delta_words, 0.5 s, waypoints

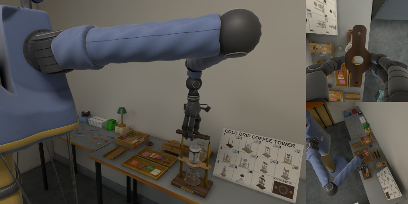R 215 409 965, 5 100 2, -56 5 -83, 64, tips 0 -43 176, 15 43 178, -15 44 178. Base. Camera 735, 1 25 97, 100 -2 0

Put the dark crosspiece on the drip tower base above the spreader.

R right 8 down 5 near 6 tipnear 2 tipleft 3 close 15t500519496i500483497m500483497 B500500500
